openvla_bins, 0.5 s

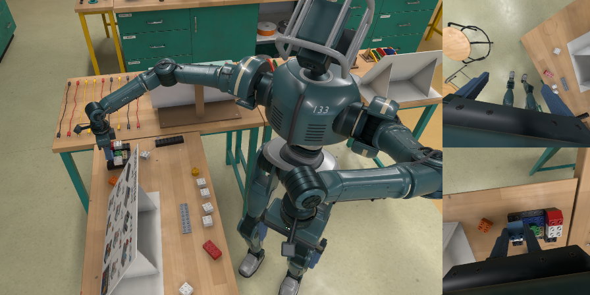R -457 24 1365, 0 73 68, -31 -65 69, 31. L 146 222 744, -1 72 69, -84 -39 39, 110. Base. Camera 1044, 1 -72 -69

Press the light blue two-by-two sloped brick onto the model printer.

125 144 138 128 139 139 1 128 128 128 128 128 128 255 128 128 128
